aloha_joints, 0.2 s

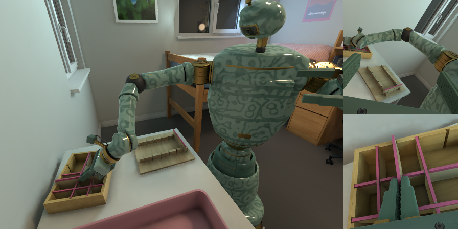R joints 95 65 -112 85 55 -82 -45, 570 -591 64, 35 -70 -62, -90 -45 0, 3. L joints 67 36 -29 113 -74 75 -40, 432 51 409, -19 -98 -7, -95 16 28, 110. Torso joints 244. Base. Camera 892 -161 520, -86 -25 -44, -27 96 -1
[1.164, 0.626, -0.503, 1.970, -1.296, 1.302, -0.703, 1.00, 1.654, 1.126, -1.953, 1.492, 0.968, -1.435, -0.793, 0.03, 0.244, 0.000, 0.000, 0.000]

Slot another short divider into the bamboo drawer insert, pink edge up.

[1.164, 0.626, -0.503, 1.970, -1.296, 1.302, -0.703, 1.00, 1.642, 1.121, -1.955, 1.483, 0.957, -1.423, -0.787, 0.00, 0.244, 0.000, 0.000, 0.000]
